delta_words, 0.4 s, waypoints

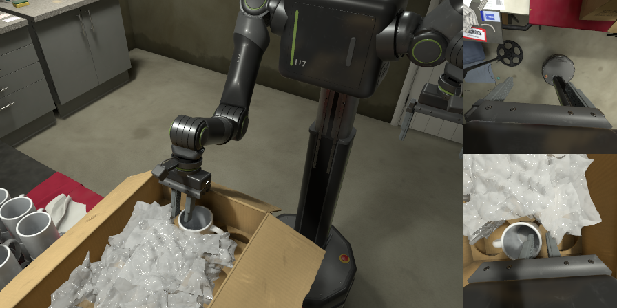R -119 665 587, -13 96 -24, -88 0 47, 24. L 431 487 629, 0 100 0, -84 0 54, 110. Camera 1005, 0 63 77, 100 0 0

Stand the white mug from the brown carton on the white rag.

R down 22 tipaway 0 L tipaway 0
